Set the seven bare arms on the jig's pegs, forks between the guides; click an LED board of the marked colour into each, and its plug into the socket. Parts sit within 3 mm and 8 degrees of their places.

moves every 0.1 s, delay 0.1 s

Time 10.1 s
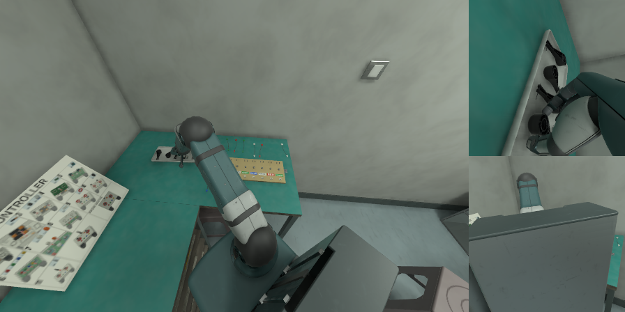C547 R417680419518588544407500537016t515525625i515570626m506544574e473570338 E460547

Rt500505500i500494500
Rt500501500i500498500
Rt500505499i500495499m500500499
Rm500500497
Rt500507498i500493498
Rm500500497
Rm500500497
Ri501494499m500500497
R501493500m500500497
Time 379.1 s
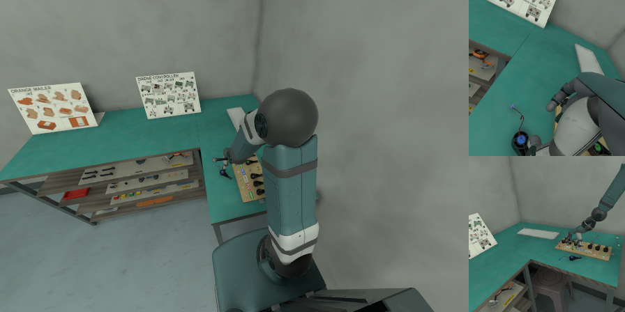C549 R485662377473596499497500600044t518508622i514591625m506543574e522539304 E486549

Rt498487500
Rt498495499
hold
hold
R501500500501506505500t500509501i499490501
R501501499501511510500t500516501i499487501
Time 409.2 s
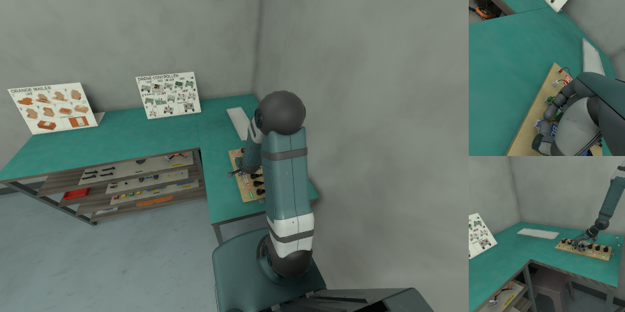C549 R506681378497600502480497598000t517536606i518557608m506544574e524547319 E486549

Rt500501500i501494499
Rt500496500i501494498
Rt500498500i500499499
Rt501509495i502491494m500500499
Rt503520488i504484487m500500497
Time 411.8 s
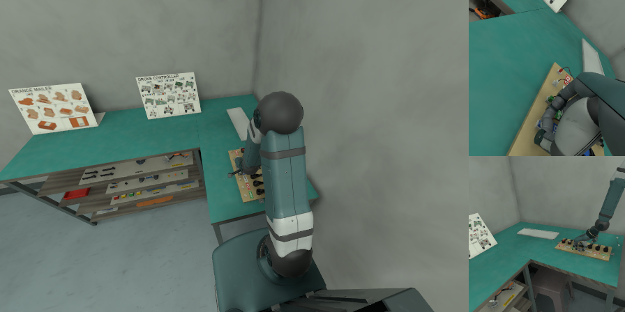C549 R505682379497600503480496598000t518541603i520549605m506545563e523548321 E486549

hold
hold
R503514497
R503514496
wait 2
R504514495498500499500
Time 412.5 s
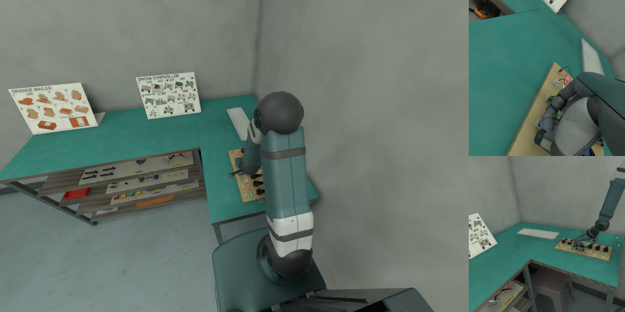C549 R505682379497600504480496598000t518541603i520550605m506545563e523548321 E486549

R505514494
Rt503521487
hold
hold
R503510496t503518489i504481487m500500501
R502507497498500500500t501508496i501493495m500500502
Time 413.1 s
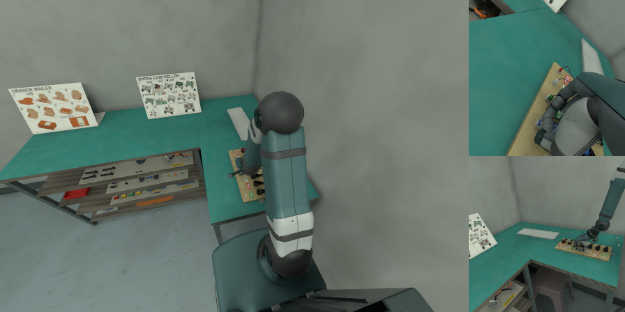C549 R506682378497600503480496598000t518541603i520550606m506545563e524548320 E486549

R501504498t500495503i499507501m500499506
R500502499t499490504i498512502m500498509
R499500501t499488505i497513503m500499509
R500499502t499489503i497512503
R500499500t500494502i499504501
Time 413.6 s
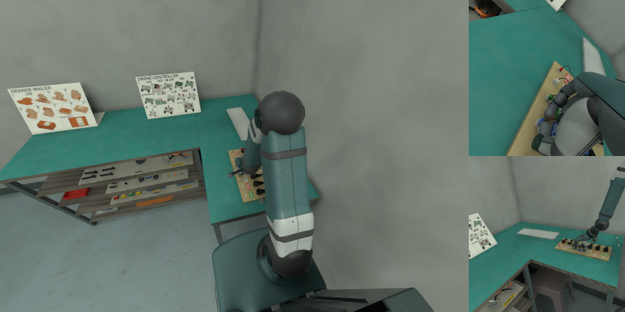C549 R506682378497600502480498598007t517531607i518563608m506543573e524547319 E486549

R500498500t500500499i500499500
hold
R499499500t500502499
R495497499500498500500
R490493497500497500500
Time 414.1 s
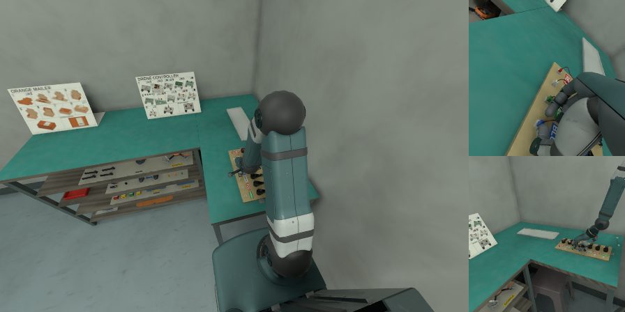C549 R505681378497600502479497598006t517531606i518563608m506543574e523547318 E486549

R490482496500497500500
R492471496500498500500
R495467496
R498471496500499500500
R499483498
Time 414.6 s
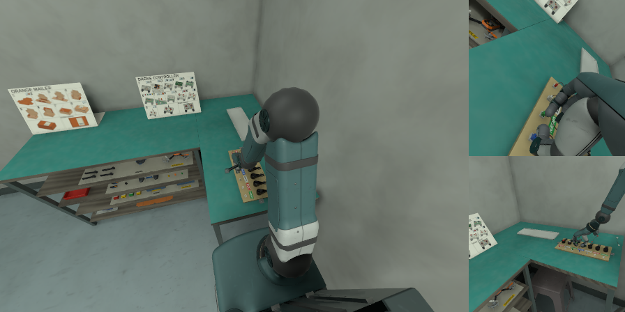C549 R502669376497600502476497597006t517531606i518562608m506543574e525541309 E486549

hold
hold
hold
B499500500
B491500500
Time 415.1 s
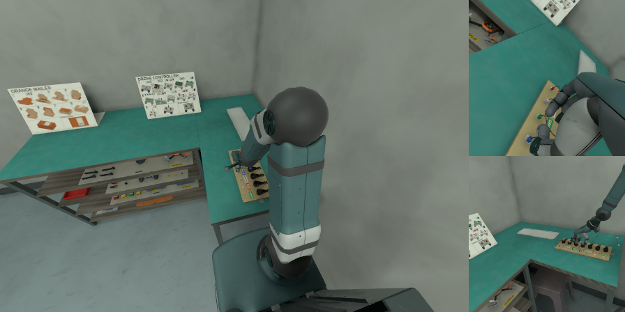C549 R501666376497600502476497597006t517531606i518562608m506543574e526538304 E486549

B476500500
R501499498 B460500500
B450500500
B447500500
B451500500
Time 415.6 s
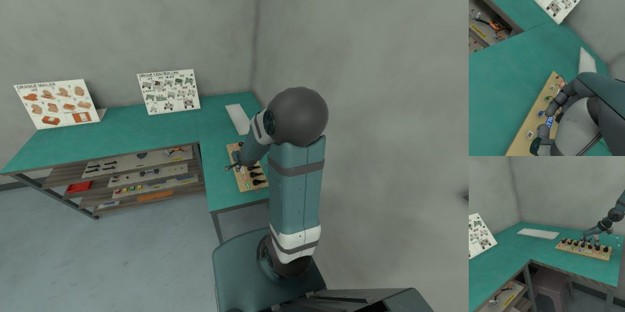C549 R501666376497600502476497597006t517531606i518562608m506543574e525538307 E486549

B461500500
B477500500
hold
hold
hold
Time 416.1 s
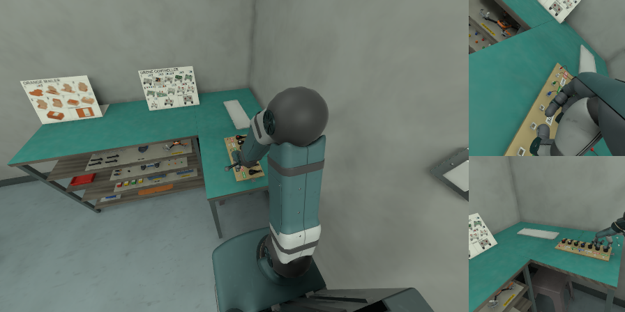C549 R502666375497600502476497597006t517531606i518562608m506543574e526538304 E486549

hold
hold
hold
R512500505500501499500t500497500i500503500
R525500510500503497500
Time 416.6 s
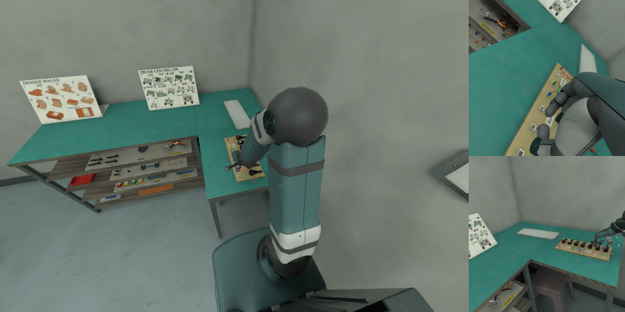C549 R503666376498600502477497597007t517531606i518563608m506543574e526538305 E486549

R540501515501505496500
R552501518501506494500
R560501516500507494500
R564501513500507493500
R566501510500507493500
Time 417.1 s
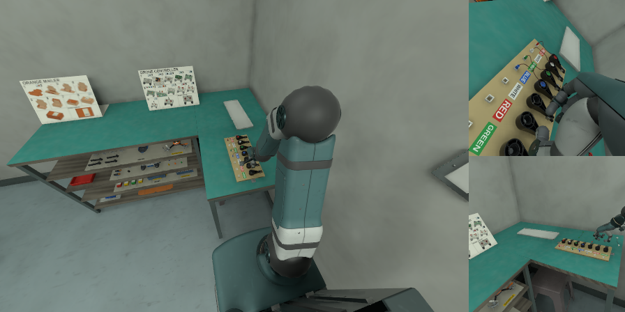C549 R526667384506600502486499599010t517529606i518565608m506544574e532539308 E486549

R567501506499507493500
R567501502499507493500
R567501499499507493500
R567501495499507494500
R566501491498507494500
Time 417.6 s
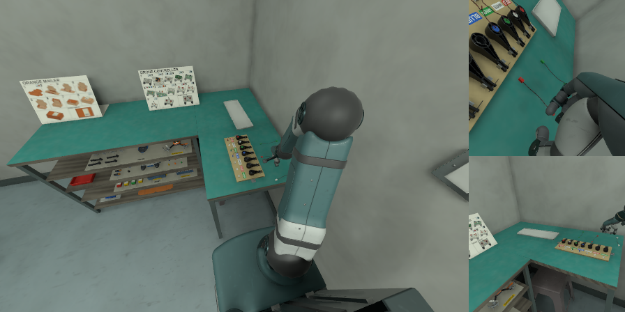C549 R559667386518598500498501600010t517529606i518565608m506544574e543541310 E486549

R565501487498506494500
R560502485498506494500
R544508487498504496500
R526513491499502497500
R513510496
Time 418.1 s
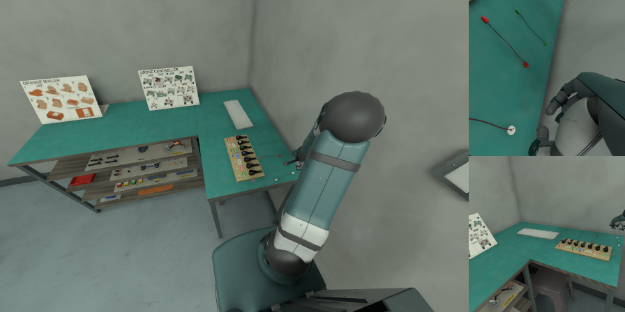C549 R587670380526596494508504600010t517529606i518565608m506544574e554544311 E486549

hold
R502500499
hold
R500502500
R497512499500499500500
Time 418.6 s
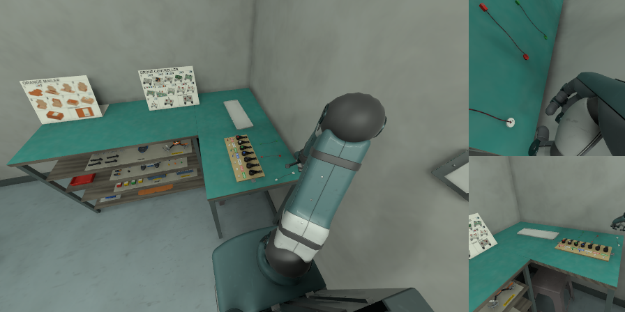C549 R588672380527596494508504600010t517529606i518565608m506544574e555544312 E486549

R495522499500498499500
R494528499500497499500
R494528499500497499500
R496523499500498499500
R498516500
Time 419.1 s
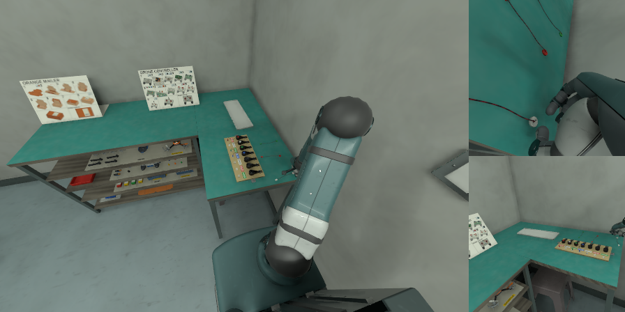C549 R586684379529596495505504600010t517529606i518565608m506544574e558551321 E486549

hold
R499502500
hold
hold
Rt500505500i500495500
hold
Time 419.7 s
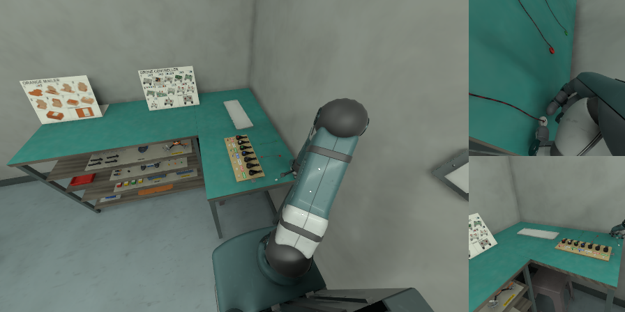C549 R586686380529596495504504600010t517529606i518565608m506544574e559553322 E486549

hold
Ri500495500
Rt500501500i500495500
Rt500501500
Rt501500500i500499500
